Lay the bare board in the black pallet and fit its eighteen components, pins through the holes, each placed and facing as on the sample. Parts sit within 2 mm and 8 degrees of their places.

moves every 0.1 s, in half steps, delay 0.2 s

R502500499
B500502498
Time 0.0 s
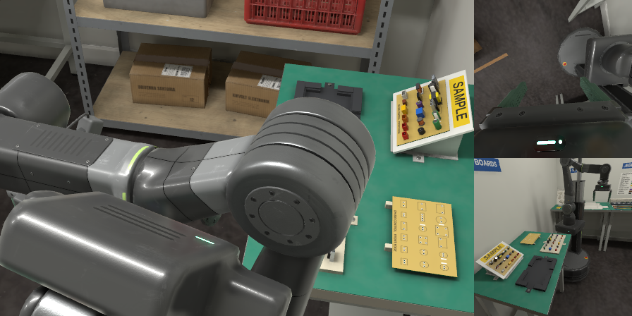C544 R439682387500600500587500450110e512597337

B499506492
R501500502 B497511483
B495517474
B494523465
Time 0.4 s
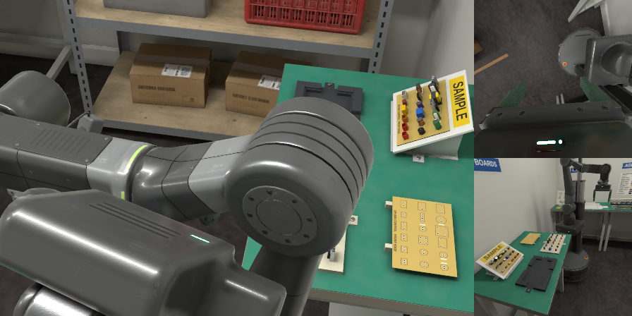C544 R439682388500600500586500449110e512597337

B494529457
B493534450
B492538444
B491542438
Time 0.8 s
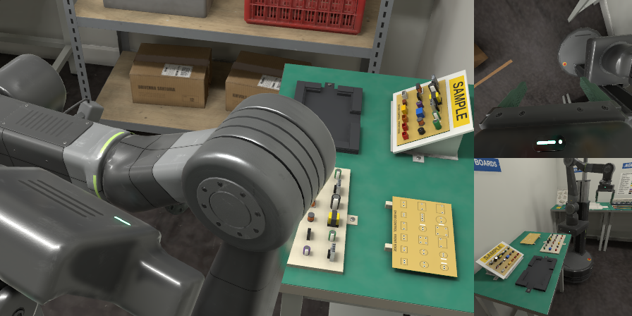C544 R436682398500600500580500440110e503597338

B491546432
B491550427
B491552423
B490554420
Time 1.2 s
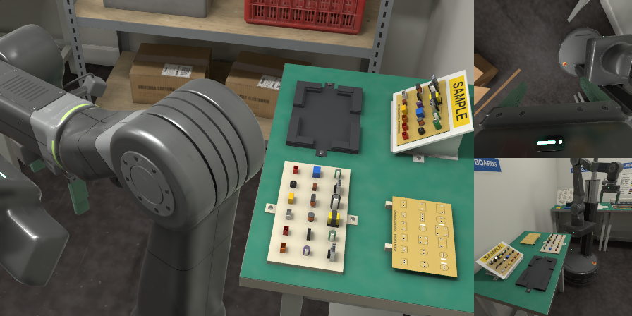C544 R433682412500600500569500427110e489597344

B490556417
B490557416
B490557416
B489556417
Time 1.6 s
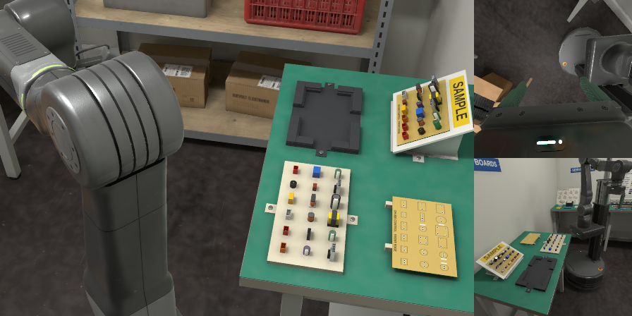C544 R433682437500600500547500412110e471597354

B490555418
B490553421
B491551424
B491549428
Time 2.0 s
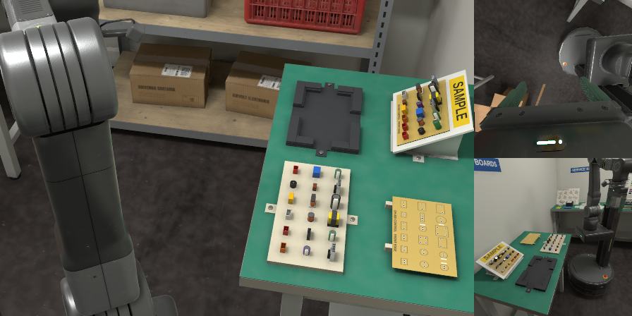C544 R439682457500600500527500404110e456597370

B491545433
B491541439
B492537445
B493532452
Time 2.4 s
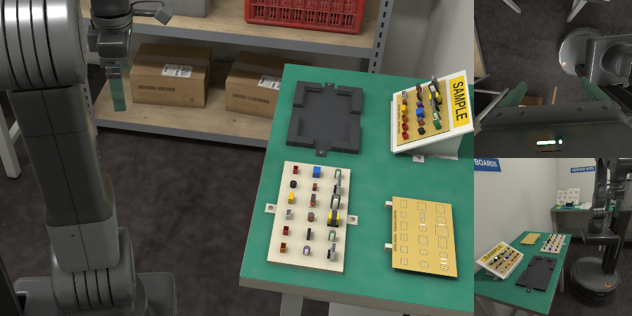C544 R450682476500600500503500400110e447597386

B494527460
B495521468
B496516476
B498510485
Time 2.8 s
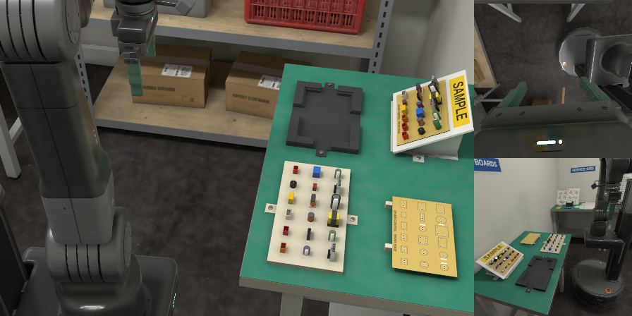C544 R457682485500600500491500400110e442598397

B499505494
hold
hold
hold
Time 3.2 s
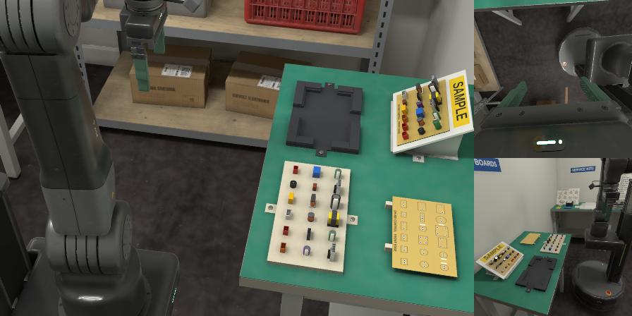C544 R461682488500600500486500401110e441598401

hold
R527504492496488496460
R557508486491474493460
R590514477485462489460
